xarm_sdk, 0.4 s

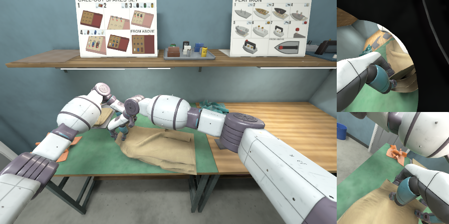R 710 269 846, 1 0 -100, 5 100 0, 0, tips 22 49 151, 29 69 154, 6 68 153. L 831 258 847, 1 -4 -100, 6 100 -4, 0, tips 22 -51 151, 30 -69 154, 6 -67 153. Base. Head 0 37. Camera 225 0 1402, 80 0 -60, 0 -100 0
right.set_servo_cartesian([709.9, 268.9, 846.4, -179.9, 0.7, 177.1])
right.set_gripper_position(0)
right.move_thumb(21.5, 49.1, 151.5)
right.move_index(29.0, 68.6, 153.8)
right.move_middle(5.9, 67.7, 152.6)
left.set_servo_cartesian([830.8, 257.6, 847.2, -177.8, 0.8, 176.6])
left.set_gripper_position(0)
left.move_thumb(22.4, -50.8, 151.0)
left.move_index(30.1, -68.9, 154.1)
left.move_middle(6.2, -67.5, 152.8)
base.move(0.0, 0.0, 0.0)
head.move(0.0, 37.1)

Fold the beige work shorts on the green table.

right.set_servo_cartesian([708.3, 241.5, 870.5, -180.2, 6.3, 177.0])
right.move_thumb(23.6, 67.0, 144.5)
right.move_index(28.8, 53.7, 147.9)
right.move_middle(6.1, 64.2, 150.8)
left.set_servo_cartesian([828.7, 229.9, 871.0, -179.0, 6.3, 176.5])
left.set_gripper_position(4)
left.move_thumb(24.2, -67.2, 144.6)
left.move_index(29.4, -55.7, 148.6)
left.move_middle(6.6, -64.2, 151.5)
base.move(0.1, 0.0, 0.0)
